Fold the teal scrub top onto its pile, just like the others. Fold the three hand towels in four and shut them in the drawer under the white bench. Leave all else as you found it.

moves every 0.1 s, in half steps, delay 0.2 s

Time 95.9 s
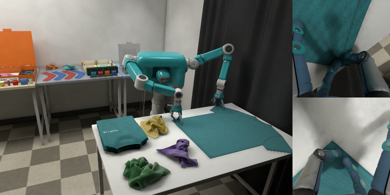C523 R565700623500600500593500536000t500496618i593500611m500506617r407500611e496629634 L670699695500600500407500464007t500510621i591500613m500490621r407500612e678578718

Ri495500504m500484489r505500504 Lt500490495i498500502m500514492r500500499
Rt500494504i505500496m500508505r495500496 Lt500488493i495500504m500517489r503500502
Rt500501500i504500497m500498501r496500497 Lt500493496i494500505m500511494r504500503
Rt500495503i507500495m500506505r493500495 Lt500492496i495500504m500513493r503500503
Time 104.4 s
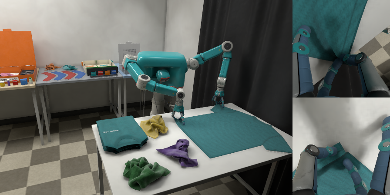C523 R569700623500600500593500536028t500478621i593500611m500520621r407500611e500629636 L670694695500600500407500464000t500506621i575500622m500494620r424500622e676573719

Rt500503499i499500501m500492498r501500501
Rt500508497i496500504m500485495r504500504
Rt500509497i494500505m500485494r506500505
Rt500512495i494500505m500482491r506500505
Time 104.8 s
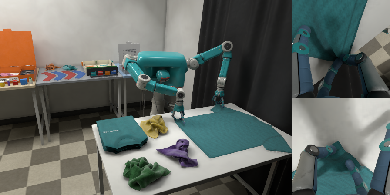C523 R569700623500600500593500536018t500483620i594500611m500514620r406500611e500629636 L670694695500600500407500464000t500506621i575500622m500494620r424500622e676573719

Rt500508497i495500504m500489495r505500504
Ri495500504m500494498r505500504
Rt500501500i495500504m500499501r505500504
Rt500504500m500497500
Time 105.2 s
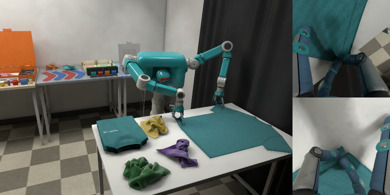C523 R569700623500600500593500536001t500489618i589500615m500504616r411500615e500629636 L670694695500600500407500464000t500506621i575500622m500494620r424500622e676573719

Rt500503500m500498501
Rt500502501m500500502
Rm500501503
Rt500500501i501500499m500502503r499500499
Ri503500498m500503502r497500498
